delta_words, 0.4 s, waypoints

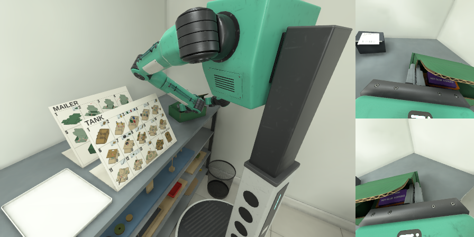R 204 432 1169, -50 34 80, 86 4 51, 2. L 22 431 1053, -51 35 79, 83 -4 55, 2. Base. Camera 547, 1 45 89, 100 -3 0

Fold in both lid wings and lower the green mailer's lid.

R left 1 down 1 away 1 tipaway 0 close 2 L right 5 up 18 near 37 tipnear 4 cw 2 tipleft 3 open 20 B500500500
